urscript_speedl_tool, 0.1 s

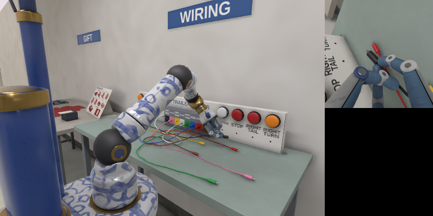R 292 353 931, 57 74 -37, -61 67 42, 13, tips 0 26 111, 8 2 144, -9 2 144. Base. Camera 426, 0 22 98, 100 1 0

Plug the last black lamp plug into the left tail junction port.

speedl(in_tool([-0.052, 0.113, -0.170, 0.00, -0.40, -0.49]), a=5)
rq_move(233)
set_thumb([0.000, 0.000, 0.000])
set_index([0.000, 0.000, 0.000])
set_middle([0.000, 0.000, 0.000])
set_base([0.000, 0.000, 0.00])
